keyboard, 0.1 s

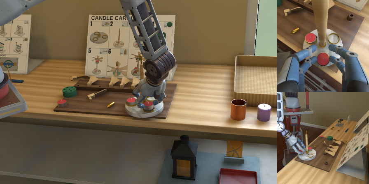R -10 666 1237, -20 81 56, 94 0 34, 31, tips 18 -24 146, 18 23 146, -18 25 147, -18 -24 147. Base. Camera 731, -3 45 89, 100 7 0

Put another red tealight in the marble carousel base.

> f2
